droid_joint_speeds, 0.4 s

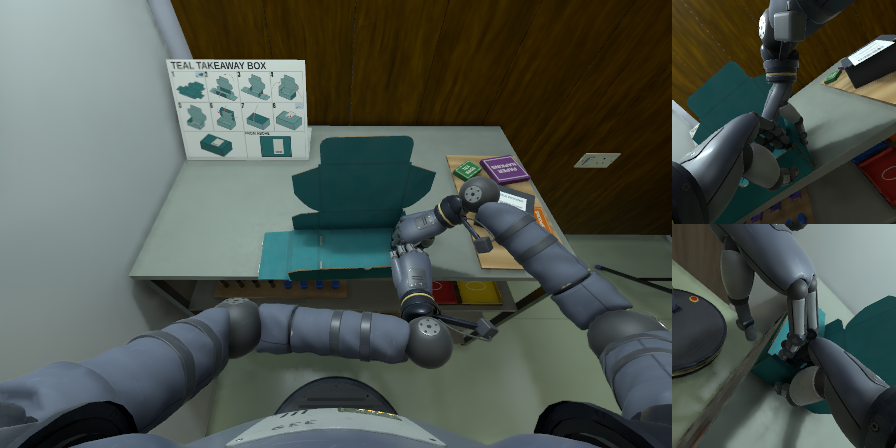R joints 30 40 -38 92 -98 79 114, 464 -182 838, 0 0 -100, -8 100 0, 6, tips 13 36 124, 20 57 125, 4 57 124, -12 57 120, -27 59 109. L joints 34 -6 -92 95 -32 -96 85, 403 -169 876, 48 -6 -87, -87 5 -48, 37, tips 15 -22 125, 21 -76 126, 4 -72 125, -12 -72 121, -27 -74 110. Torso joints 736. Base. Head 0 54. Camera 118 2 1438, 59 0 -81, 0 -100 0

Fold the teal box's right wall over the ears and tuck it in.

[0.00, 0.00, 0.00, 0.00, 0.00, 0.00, 0.00, 0.90, -0.010, -0.034, 0.009, 0.001, 0.017, 0.004, -0.001, 0.014, 0.005, 0.002, 0.009, 0.002, 0.000, 0.005, 0.000, 0.00, 0.00, 0.00, 0.00, 0.00, 0.00, 0.00, 0.78, 0.000, 0.000, 0.000, 0.000, 0.009, -0.003, 0.000, 0.001, 0.003, 0.000, 0.000, 0.000, 0.000, 0.000, 0.000, 0.000, 0.000, 0.000, 0.000, 0.00, 0.00]
